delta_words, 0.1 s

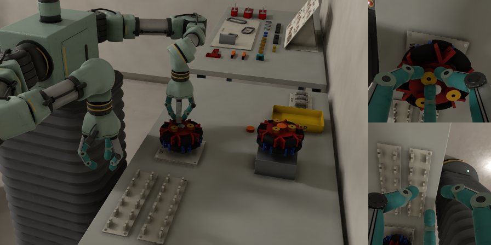R -190 632 894, 0 100 0, -81 0 59, 39, tips 0 -27 147, 24 13 147, -24 14 146. L 0 714 1277, 0 100 0, 89 0 45, 18, tips 0 16 146, 15 -9 146, -15 -8 146. Base. Camera 1651, 1 50 87, 100 -2 0

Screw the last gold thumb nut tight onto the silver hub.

R right 0 tipaway 0 close 1i500500500m500500500 L left 1 down 1 cw 42 close 15t500490495i485508492m514507492 B500500500
